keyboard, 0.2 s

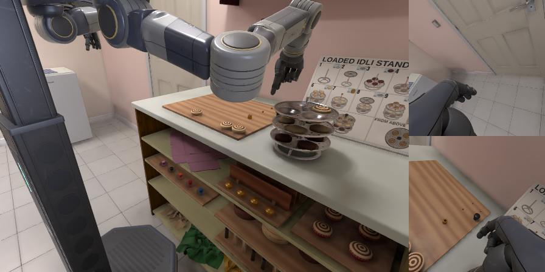R 240 167 707, -18 98 6, 46 3 89, 49, tips 15 3 124, 15 90 126, 7 44 74, -10 40 66, -22 40 59. L -578 63 1188, 0 100 0, -1 0 -100, 96, tips 15 12 123, 21 -106 124, 4 -106 125, -13 -107 122, -28 -104 102. Base. Camera 1230, 0 44 90, 100 1 0

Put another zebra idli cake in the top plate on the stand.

R> a36 f10 w28 q3 l1
